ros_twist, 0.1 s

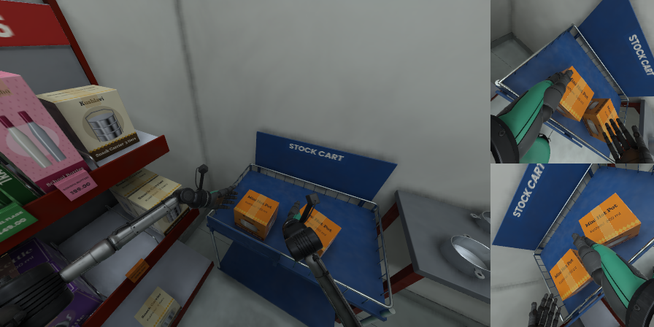R 471 -106 946, 76 56 -32, 30 -76 -58, 30, tips 55 104 74, 26 144 97, 4 154 102, -17 142 101, -39 120 88. L 511 17 915, -16 -94 -32, -81 -6 59, 29, tips 56 -104 75, 26 -143 97, 4 -153 102, -18 -145 97, -40 -123 85. Base. Head 0 36. Camera 101 1 1427, 79 0 -61, 0 -100 0

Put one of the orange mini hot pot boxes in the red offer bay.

right_twist: {linear: {x: 0.023, y: 0.175, z: -0.063}, angular: {x: 0.00, y: 0.00, z: 0.00}}
right_gripper: {position: 0.030}
right_thumb: {thumb_x: 0.000, thumb_y: 0.000, thumb_z: 0.000}
right_index: {index_x: 0.000, index_y: 0.000, index_z: 0.000}
right_middle: {middle_x: 0.000, middle_y: 0.000, middle_z: 0.000}
right_ring: {ring_x: 0.000, ring_y: 0.000, ring_z: 0.000}
right_little: {little_x: 0.000, little_y: 0.000, little_z: 0.000}
left_twist: {linear: {x: 0.000, y: 0.000, z: 0.000}, angular: {x: 0.00, y: 0.00, z: 0.00}}
left_gripper: {position: 0.029}
left_thumb: {thumb_x: 0.000, thumb_y: 0.000, thumb_z: 0.000}
left_index: {index_x: 0.000, index_y: 0.000, index_z: 0.000}
left_middle: {middle_x: 0.000, middle_y: 0.000, middle_z: 0.000}
left_ring: {ring_x: 0.000, ring_y: 0.000, ring_z: 0.000}
left_little: {little_x: 0.000, little_y: 0.000, little_z: 0.000}
cmd_vel: {linear: {x: 0.000, y: 0.000}, angular: {z: 0.00}}
head: {pan: 0.00, tilt: 0.00}
